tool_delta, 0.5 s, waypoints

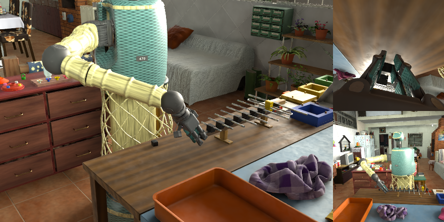R 131 647 1341, 48 80 37, -61 0 79, 22. Base. Camera 706, 0 37 93, 100 0 0

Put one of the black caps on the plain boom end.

R498500501500500500487 B500500501
